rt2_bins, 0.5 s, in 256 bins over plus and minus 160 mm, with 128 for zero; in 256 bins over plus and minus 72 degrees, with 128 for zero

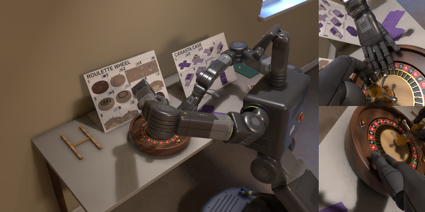R 387 27 818, -7 -16 -99, 38 91 -17, 31, tips 56 104 75, 27 145 96, 4 155 101, -18 145 95, -40 123 85. L 465 186 902, -1 1 -100, 5 100 1, 35, tips 15 -21 124, 24 -72 125, 6 -72 125, -10 -40 66, -22 -39 60. Base. Camera -211 1104 1824, 48 -64 -60, -80 -60 1

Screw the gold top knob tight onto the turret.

0 128 128 128 128 128 128 177 128 128 128 127 128 127 127 127 128 128 128 129 128 128 128 128 128 128 127 128 157 160 128 128 128 128 128 128 128 128 128 128 128 128 128 128 128 128 128 128
